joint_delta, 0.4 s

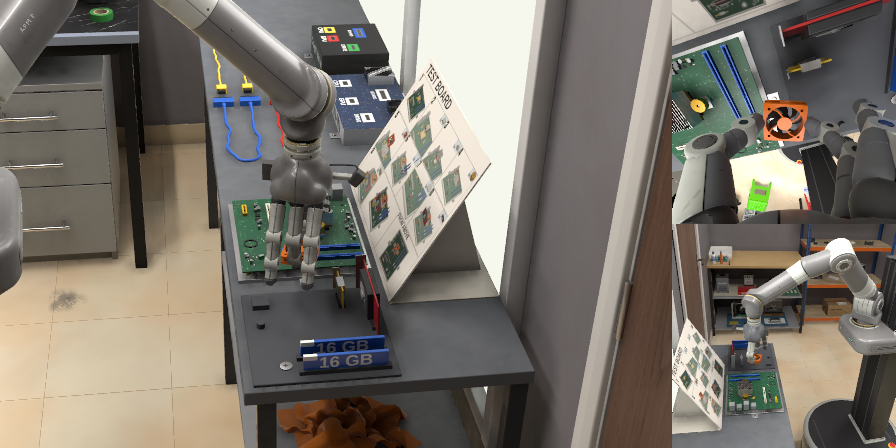R joints -37 43 -46 101 21 61 72, 611 28 91, 0 -1 -100, -39 -92 1, 53, tips 0 -38 176, 30 98 175, 0 38 178, -30 95 176. Torso joints 737. Camera 271 -1519 1106, 21 83 -52, 97 -23 3

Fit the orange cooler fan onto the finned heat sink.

R413556419436533596806486t500509498i500499500m500487497r500500500
